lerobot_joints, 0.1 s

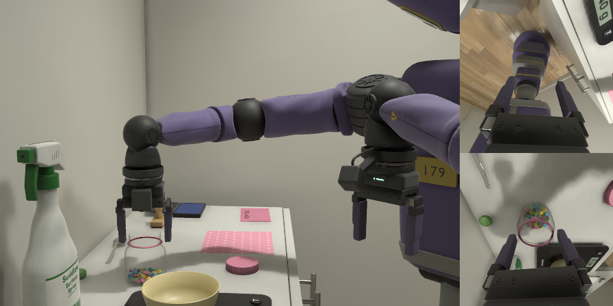R joints 72 71 -68 71 83 -87 -53, 367 -409 81, -1 0 -100, -80 60 1, 68. L joints 87 11 -79 126 88 -103 113, 225 -27 142, 0 0 -100, 0 -100 0, 68. Torso joints 327. Camera 795 326 352, -64 -76 -15, -76 65 0
{"right_j1.pos": 72.5, "right_j2.pos": 70.5, "right_j3.pos": -68.1, "right_j4.pos": 71.4, "right_j5.pos": 82.9, "right_j6.pos": -87.3, "right_j7.pos": -53.2, "right_grip.pos": 100, "left_j1.pos": 86.6, "left_j2.pos": 11.3, "left_j3.pos": -79.0, "left_j4.pos": 125.8, "left_j5.pos": 87.8, "left_j6.pos": -102.7, "left_j7.pos": 113.4, "left_grip.pos": 100, "t1.pos": 326.9}

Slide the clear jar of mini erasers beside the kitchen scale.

{"right_j1.pos": 72.5, "right_j2.pos": 70.4, "right_j3.pos": -68.1, "right_j4.pos": 71.3, "right_j5.pos": 82.9, "right_j6.pos": -87.4, "right_j7.pos": -53.3, "right_grip.pos": 91, "left_j1.pos": 86.6, "left_j2.pos": 11.3, "left_j3.pos": -79.0, "left_j4.pos": 125.8, "left_j5.pos": 87.8, "left_j6.pos": -102.7, "left_j7.pos": 113.4, "left_grip.pos": 100, "t1.pos": 326.9}
